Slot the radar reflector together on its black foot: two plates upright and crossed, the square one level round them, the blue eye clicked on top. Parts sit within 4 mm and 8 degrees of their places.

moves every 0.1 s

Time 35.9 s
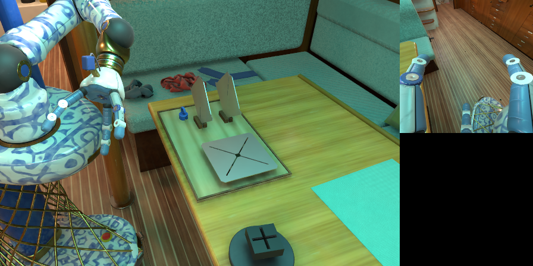C537 R447597373489551414416542535142t500418647i571541647m429541647e409567495

hold
R503500504502498504500t500506500i495497500m505497500e501503500
R509501510504494512500t500512500i490494500m510494500e502508501
R517502518507489522500t500511500i490494500m510494500e505510500
R525503526510484530500t500509499i491495499m509495499e506504499
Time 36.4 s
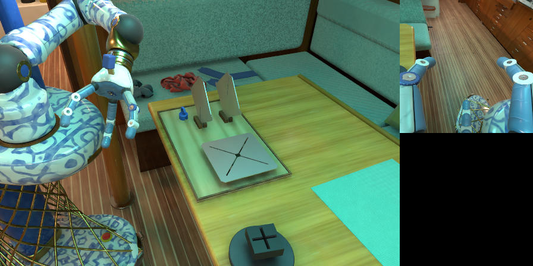C537 R452598379487554417405519527124t500430647i560535647m440535647e410570495

R529503531513480535500t500506500i491495500m509495500e505483496
R531503533516478537500t500505500i490495500m510495500
R531504533518478536500t500506500i490494500m510494500
R532504533519477535500t500507500i490494500m510494500e513448480
R532503534520475533500t500508500i490494500m510494500e514448476
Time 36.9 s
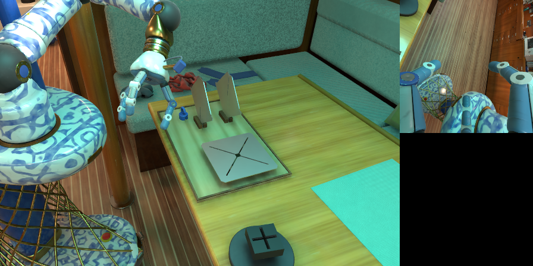C537 R467600396479564426410457488098t500439647i547527647m452527647e414553490

R531502533522474531500t500508500i490494500m510494500
R531503534524473529500t500508500i490494500m510494500
R532504534525473528500t500508500i490494500m510494500
R532503534526471526500t500508500i489494500m511494500
R533503533528470523500t500511500i490494500m510494500
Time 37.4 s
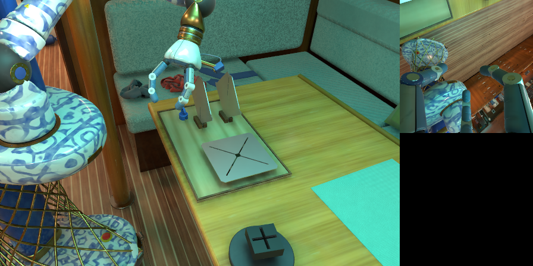C537 R485602417472580447470440426063t500453647i531518647m469518647e425534474

R532503533529470520500t500512500i495497500m505497500
R532503533529469518500t500512500i496498500m504498500
R532503534530468516500t500509500i499500500m501499500
R532503534531468513500t500509497i486492495m514492495
R532503534531467510500t500502500i499499500m501500500
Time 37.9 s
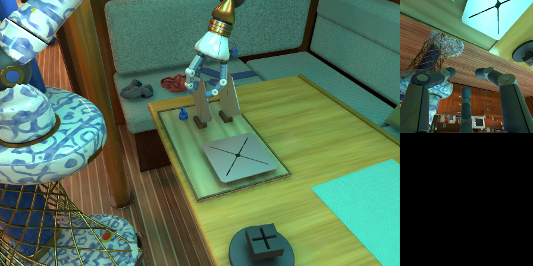C537 R502605436468591474535486407037t500469645i521512645m479512645e441530458

R532504534532466506500t500504499i495497498m505498498e526509475
R532504534532466503500t500514496i487493494m513493494
R532504534532466501500t500501501i504502501m496502501
R532504533532466497500t500497502
R532504533531466493500i511506504
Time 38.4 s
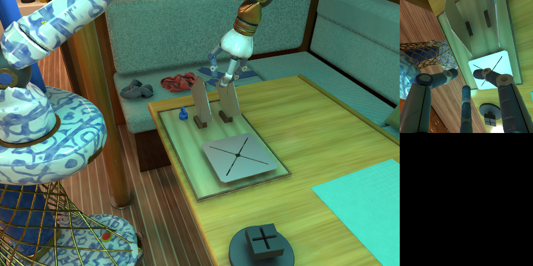C537 R519607455470595507583530454037t500472646i523513646m477513646e455538445

R531505533530467489500
R530506533529467487500
R525508530527470485500
R520512527525472483500
R512514522521476484500
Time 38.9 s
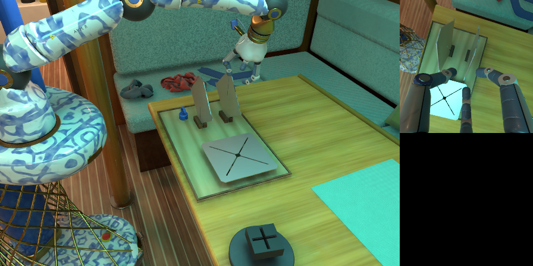C537 R532612472480590538597513520043t500471647i525514646m475514646e463548436

R506515516516482487500
R502511510510489492500
R501504504505496496500
hold
hold
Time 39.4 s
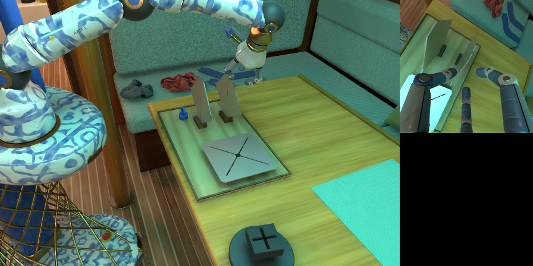C537 R533616475483587547594500534043t500471647i525514646m475514646e464548435

R500501501500500500500
R497508506
R494516511499499500500t500503500i498499500m502499500e498503511
R493520513t500506500i496498500m504498500e498504513
R493521513i496498500
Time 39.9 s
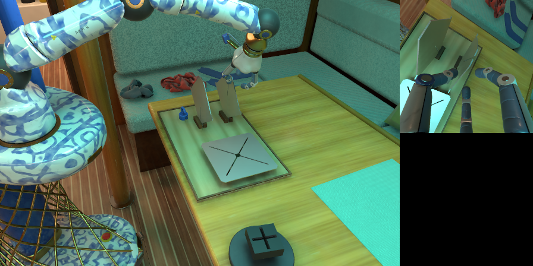C537 R530623480483587546594500535037t500475647i523513647m477513646e463549438

R494519510t500504500i496498500m504498500
R494516508t500507497i491495497m508495497
R497510505t500501500i499499500m501499500
R499503502i500500501m500500501
hold
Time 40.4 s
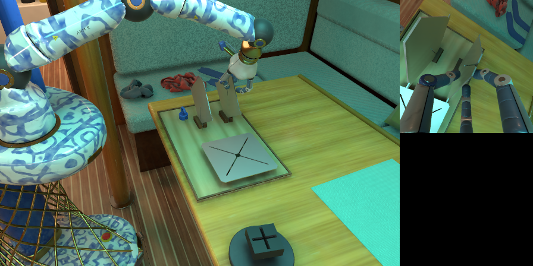C537 R529629483483587546594500535028t500478646i519511646m481511646e463550441

Rt500502501i499499501m501500501
Rt500505500i495497500m504498500
Rt500506500m505497500
Rt500506500i495497500m505497500
Rt500505500i495497500m505497500
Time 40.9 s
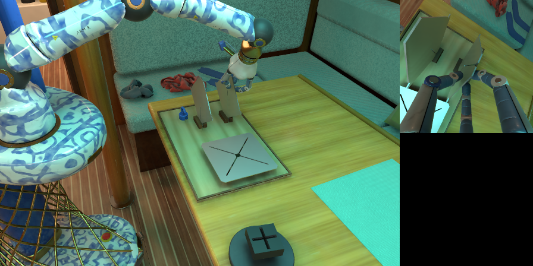C537 R529629483483587546594500535017t500485647i514508647m485509647e463550441

Rt500506500i495497500m505497500
Rt500506500i495497500m505497500
Rt500506500i495497500m505497500
Rt500501499i494497499m505497499
Rt500500499i494496499m501499499
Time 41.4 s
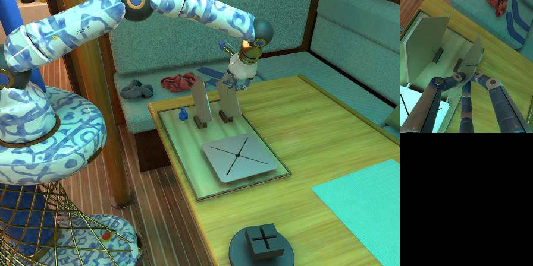C537 R529628483483587546594500535004t500489647i508505648m492505647e463550441

Rt500509495i491494494m509494494
Rt500523487i478486482m523486483
Rt500533478i467480465m534480467
Rt500533475i465478461m535479463
Ri466478462
hold
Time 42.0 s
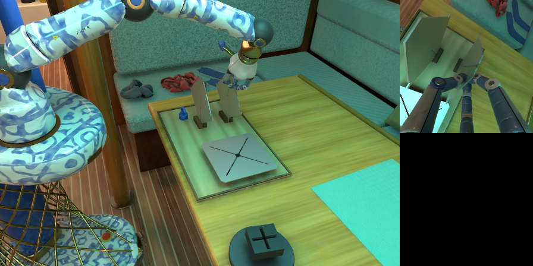C537 R529629483483587546594500535000t500493646i504505646m495505645e463550441

hold
R500498500
R500496500
R500489499
R499482499
R499476499
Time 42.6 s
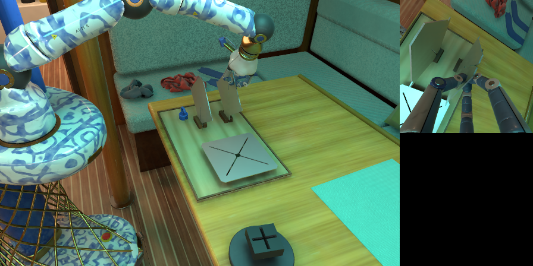C537 R529624483483587546594500535000t500493646i504505646m495505645e462548440

R499476500
R500485500
R500494500
hold
hold
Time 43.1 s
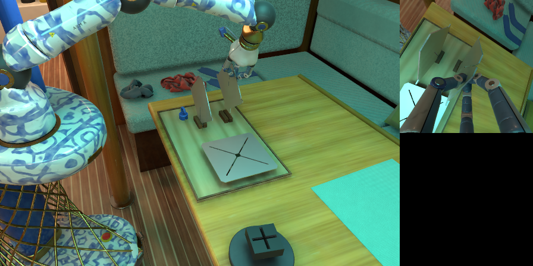C537 R528618483483587546594500535000t500493646i504505646m495505645e461545440

R503496489
R507493475500501500500
R511489459501504500500
R512487447501506500500
R511487439500510500500
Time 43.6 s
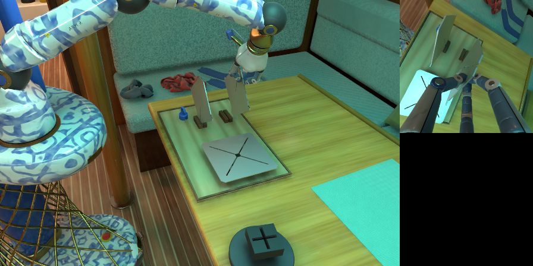C537 R533613463486587547596500528000t500493646i504505646m495505645e462543432

R508488437500514500500e496483476
R504489436500517500500
R502490437501520500500
R499492435501524500500
R496493435500526500500
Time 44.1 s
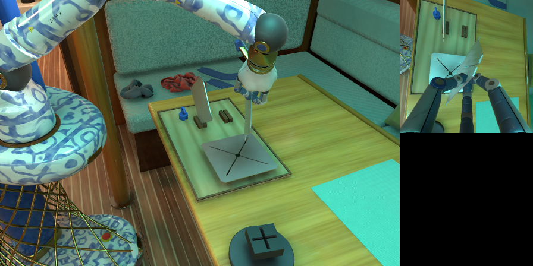C537 R535608429505586550600499491000t500493646i504505646m495505645e457531418

R494494436500528500500
R493494436500529500500e484481486
R493494436500529500500e486484488
R493494438500529500500e488487487
R493495436500530500500e489490487
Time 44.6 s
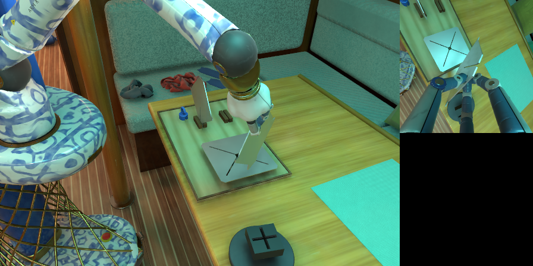C537 R533605394531586541580500440000t500493646i504505646m495505645e450522409

R494494436500530499500
R494494437500529499500
R494495437499529499500
R494499440499529500500
R495503445500528500500
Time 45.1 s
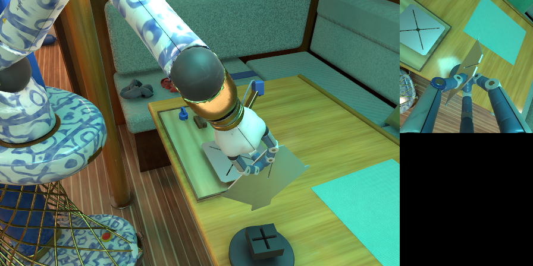C537 R530604360549585519538499407000t500493646i504505646m495505645e446519402

R496510460499522499500e505505497
R497514476499515499500
R499509491499507500500
R500503498
hold
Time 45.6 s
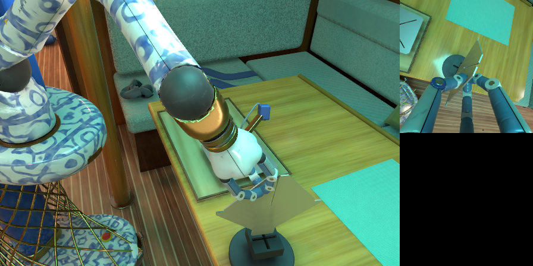C537 R529608350552585509519498402000t500493646i504505646m495505645e448522401

R500500501500500499500
hold
hold
R500502501499500498500
R499505501499501496500
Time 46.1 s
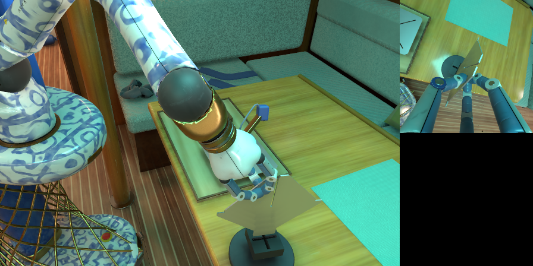C537 R529609350553584508519497402000t500493646i504505646m495505645e448521401

R499507500500501496500
R499508500
R499509500
R500509500
R500510500
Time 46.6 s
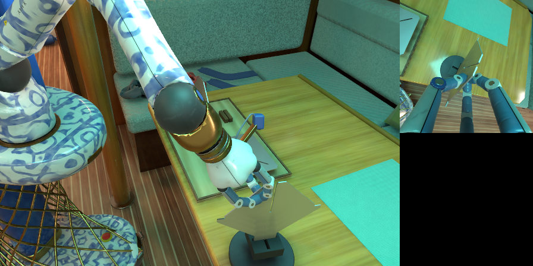C537 R529614350556582508518497402000t500493646i504505646m495505645e448522400

R500511500
hold
R499502500
Rt500531476
hold
Rt500525483i472482474m527483475
R500500500t500509495i489493493m511493493
R500499500t500499500i501500500m499500500
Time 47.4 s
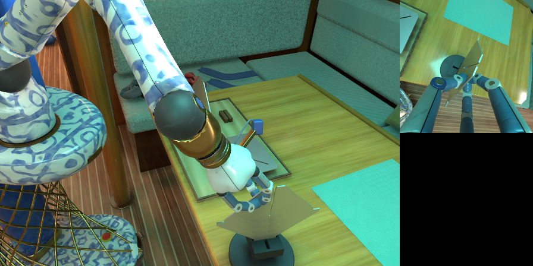C537 R529616350556582508518497402000t500492646i505505646m495505645e449523399

Rt500499500i501500500m499500500
Rt500499499i501501499m499501499
Rt500499499i501501499m499501499
R499498500t500495500i505502500m496502500
R494491499t500488500i511505500m490505501
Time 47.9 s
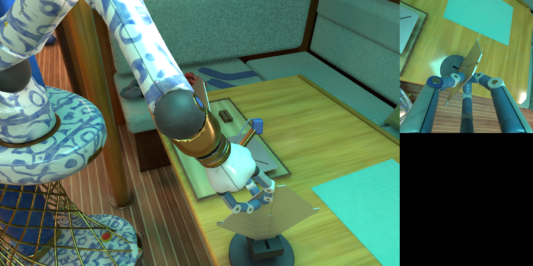C537 R529616350556582508518497402009t500487646i509508646m491507645e449523399

R487483501500499500500t500496500i505501500m496501501
R484479512500494501500t500494500i507502500m493502501
R484481526500488501500t500492501i509504501m491504501
R488488543500481501500t500489501i511506501m489506501
R492496555500476502500t500492500e491491514
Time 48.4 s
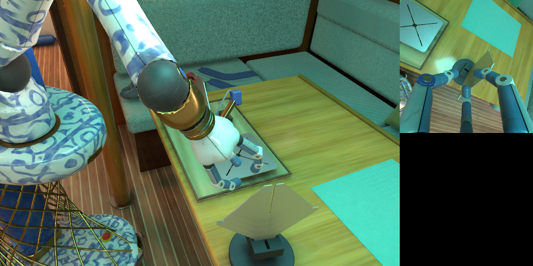C537 R521607364553583519539496408037t500473647i523513647m478513647e440514402

R493500562500473503500e495494516
R493501563500473503500i502501500m498501500
R493500563500472502500
R494500563499472502500
R494500564499472502500
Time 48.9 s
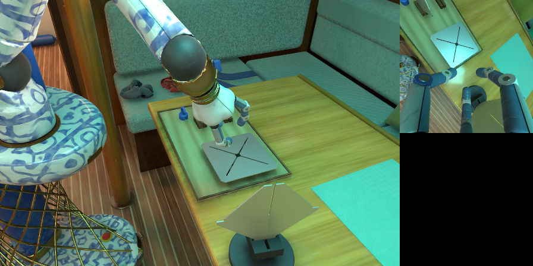C537 R517608398535585539578497438043t500471646i526515647m475515647e437511410

R494501563499473502500
R494501564500473502500
R494500563500473501500e505504519
R494500563499472501500
R493500564499473501500
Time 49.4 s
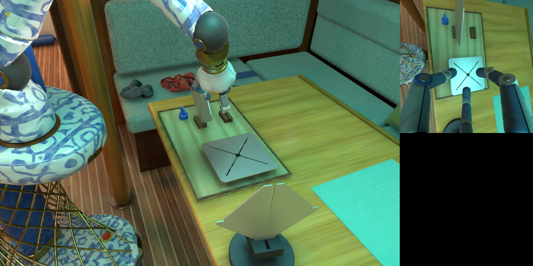C537 R513608433510587548599498484043t500471646i526515647m475515647e439512420

R494501563499474501500
R494502560499474500500
R494506558499475500500
R494510552499478500500
R495514539499484500500
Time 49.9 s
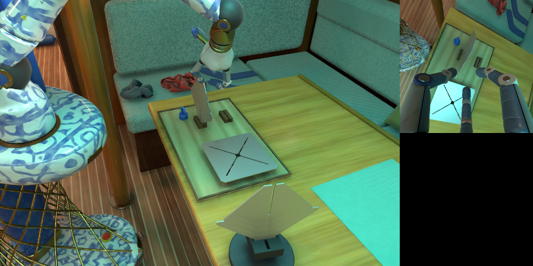C537 R509612463488589545596499528043t500471646i526515647m475515647e444518430

R495515525500489500500e508512515
R497509512
hold
R500500500500500500500
hold
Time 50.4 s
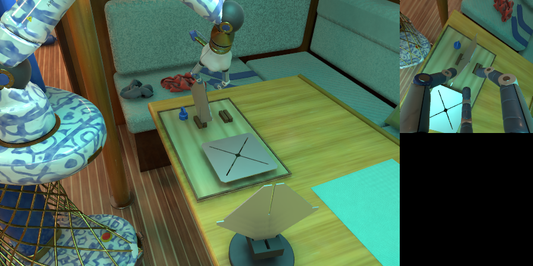C537 R508615468484589544594499535043t500471646i526515647m475515647e446522435

hold
R499508504
R498517509t500502500i497498500m503498500
R496522511t500505500i495497500m505497500
R494521510
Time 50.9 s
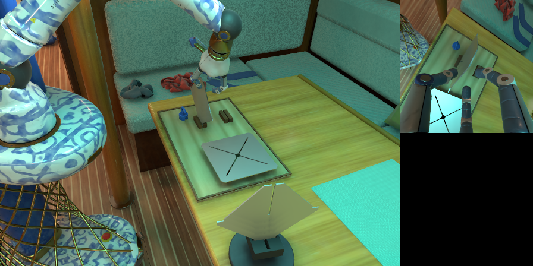C537 R507622472484589544594499535036t500474646i523513647m478513647e447524436

R494519508t500504500i496498500m503498500
R495516508t500506498i491494496m509494496
R497509505t500501500i499499500m501499500
hold
hold
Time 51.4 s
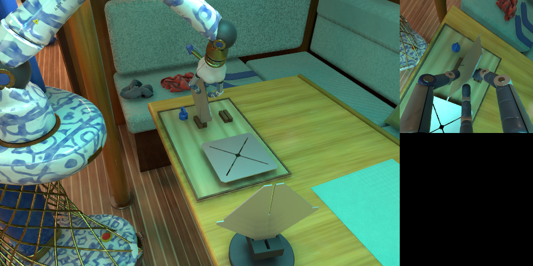C537 R505628474485589544594499535029t500477646i519511647m481511647e449526438

Rt500501501i499499501m501499501
Rt500504500i496498500m504497500
Rt500505500i495497500m505497500
Rt500505500i495497500m505497500
Rt500505500i495497500m505497500
Rt500505500i495497500m505497500
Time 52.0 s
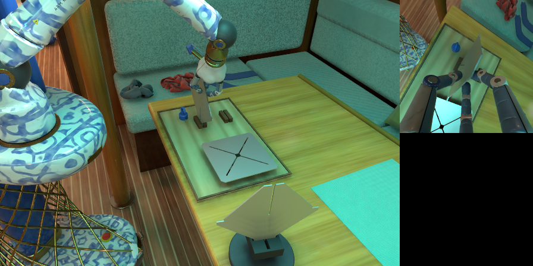C537 R505628474485589544594499535016t500483647i514508647m487507647e448526438

Rt500505500i495497500m506497500
Rt500505500i495497499m506497499
Rt500505500i495497499m506497499
Rt500501500i495497500m505497500
Rt500499500i495497500m500499500
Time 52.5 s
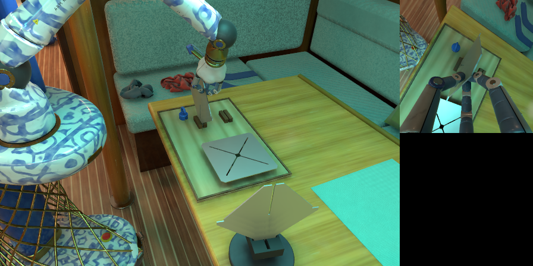C537 R505628474485589544594499535003t500489647i508505647m493504648e448526438

Rt500513493i485491490m515491489
Rt500526484i472484474m529483474
Rt500534475i464479459m537479459
R500497500i465480461m536479461
R500489500m536479461
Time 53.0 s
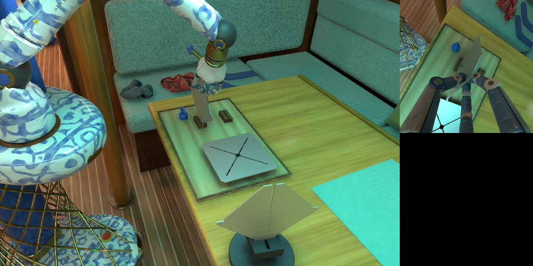C537 R505628474485589544594499535000t500491646i504503646m495503646e448526438

R499481499t500531477
R499477499
R499476500i466479463
R500484500
hold
